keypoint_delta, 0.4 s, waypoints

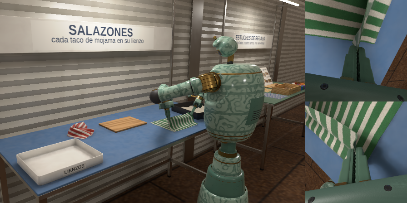R 322 570 1942, -46 79 -39, 3 46 89, 2. L 130 559 1779, 21 95 -22, 67 -30 -68, 2. Base. Camera 643, 1 24 97, 100 -2 0

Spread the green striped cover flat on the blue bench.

R490517512503500500509499489 L483524520511493487518493480 B500500500
